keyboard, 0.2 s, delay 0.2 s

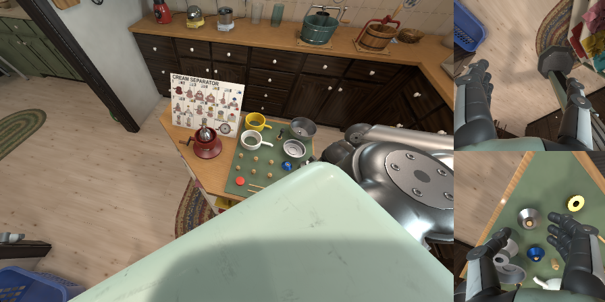R 376 665 268, 0 100 0, -89 0 -45, 62, tips 0 -41 145, 23 39 146, 0 39 147, -23 39 146. L -526 375 -19, 0 100 0, 88 0 48, 126, tips 0 76 145, 23 -74 147, 0 -74 147, -23 -74 147. Base. Head -29 57. Camera 740, 0 84 54, 100 0 0

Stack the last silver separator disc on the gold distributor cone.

R> d1 f17 w1
